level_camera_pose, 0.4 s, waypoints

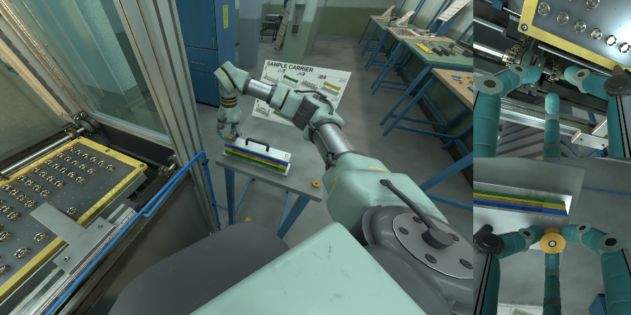R -26 433 524, 0 100 0, -68 0 73, 25, tips 0 -20 147, 18 10 147, -18 11 147. L -565 308 -3, 0 100 0, -47 0 88, 32, tips 0 24 147, 21 -12 147, -20 -12 147. Base. Head -27 47. Camera 533, 0 73 68, 100 0 0
R494608381500600500432500573025t500500500i500500500m500500500 L359577249500600500453500588032t500500500i500500500m500500500 B500500500 E500500

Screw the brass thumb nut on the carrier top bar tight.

R494608381500600500414500551030t500496500i503501500m498501500 L359577249500600500453500588031m501501499
